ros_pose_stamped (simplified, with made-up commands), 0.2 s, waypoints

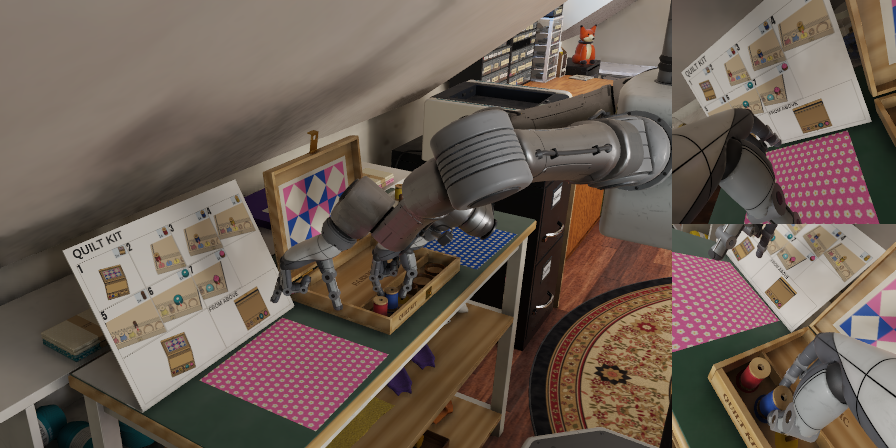R 487 282 53, 0 1 -100, 90 43 0, 16, tips 15 28 134, 17 73 135, 7 48 68, -11 47 60. L 545 503 119, 0 0 -100, -90 -43 0, 73, tips 9 10 133, 17 -111 135, 7 -47 81, -11 -43 72. Base. Camera -113 1351 738, 52 -75 -40, -82 -57 0
right_pose: {position: {x: 0.4871, y: 0.2825, z: 0.0527}, orientation: {x: -0.534, y: -0.845, z: -0.002, w: 0.002}}
right_gripper: {position: 0.0161}
right_thumb: {thumb_x: 0.0149, thumb_y: 0.0282, thumb_z: 0.1342}
right_index: {index_x: 0.0166, index_y: 0.0727, index_z: 0.1353}
right_middle: {middle_x: 0.0073, middle_y: 0.0483, middle_z: 0.0678}
right_ring: {ring_x: -0.0109, ring_y: 0.0470, ring_z: 0.0601}
left_pose: {position: {x: 0.5447, y: 0.5027, z: 0.1191}, orientation: {x: -0.846, y: 0.532, z: 0.000, w: 0.001}}
left_gripper: {position: 0.0729}
left_thumb: {thumb_x: 0.0087, thumb_y: 0.0101, thumb_z: 0.1330}
left_index: {index_x: 0.0168, index_y: -0.1107, index_z: 0.1348}
left_middle: {middle_x: 0.0066, middle_y: -0.0471, middle_z: 0.0807}
left_ring: {ring_x: -0.0111, ring_y: -0.0430, ring_z: 0.0716}
base: {forward: 0.0000, left: 0.0000, turn_left: 0.000}

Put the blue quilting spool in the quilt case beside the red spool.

right_pose: {position: {x: 0.4870, y: 0.2827, z: 0.0645}, orientation: {x: -0.534, y: -0.845, z: -0.002, w: 0.002}}
right_gripper: {position: 0.0239}
right_thumb: {thumb_x: 0.0139, thumb_y: 0.0217, thumb_z: 0.1342}
right_index: {index_x: 0.0166, index_y: 0.0796, index_z: 0.1353}
right_middle: {middle_x: 0.0073, middle_y: 0.0478, middle_z: 0.0713}
right_ring: {ring_x: -0.0109, ring_y: 0.0460, ring_z: 0.0627}
left_pose: {position: {x: 0.5449, y: 0.5029, z: 0.1185}, orientation: {x: -0.846, y: 0.532, z: 0.000, w: 0.001}}
left_gripper: {position: 0.0736}
left_thumb: {thumb_x: 0.0088, thumb_y: 0.0099, thumb_z: 0.1331}
left_index: {index_x: 0.0166, index_y: -0.1125, index_z: 0.1348}
left_middle: {middle_x: 0.0064, middle_y: -0.0469, middle_z: 0.0809}
left_ring: {ring_x: -0.0110, ring_y: -0.0430, ring_z: 0.0724}
base: {forward: 0.0000, left: -0.0001, turn_left: 0.000}
